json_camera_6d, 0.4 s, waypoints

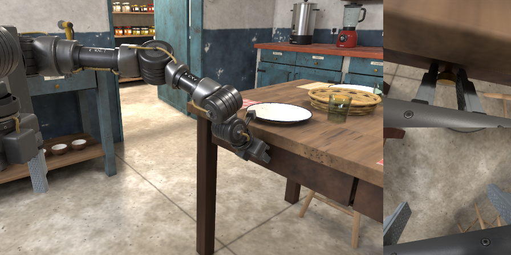R -246 111 396, 0 94 35, 13 -34 93, 110. L 227 95 924, 60 44 66, 61 28 -74, 26. Camera 1084, 0 -94 -35
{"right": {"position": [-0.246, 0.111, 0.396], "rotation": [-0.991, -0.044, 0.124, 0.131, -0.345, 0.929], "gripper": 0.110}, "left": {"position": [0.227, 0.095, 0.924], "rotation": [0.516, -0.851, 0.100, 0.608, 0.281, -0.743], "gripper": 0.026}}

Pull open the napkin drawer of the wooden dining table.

{"right": {"position": [-0.246, 0.111, 0.396], "rotation": [-0.991, -0.044, 0.124, 0.132, -0.345, 0.929], "gripper": 0.110}, "left": {"position": [0.217, 0.098, 0.916], "rotation": [0.515, -0.851, 0.101, 0.606, 0.279, -0.745], "gripper": 0.000}}
